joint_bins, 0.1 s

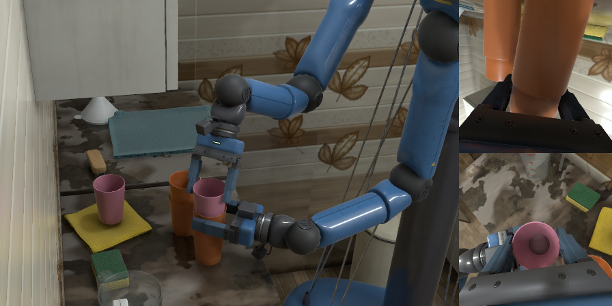R joints -39 38 81 10 -86 165, 576 233 186, 31 47 -83, 83 -56 0, 72. L joints 21 -4 95 92 -50 -90, 584 223 124, 87 -49 4, 50 87 0, 74. Torso joints 718. Camera 840 1440 1073, -21 -82 -54, -97 22 4

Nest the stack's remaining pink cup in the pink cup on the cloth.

128 128 128 128 128 128 169 128 128 128 128 128 128 175 128
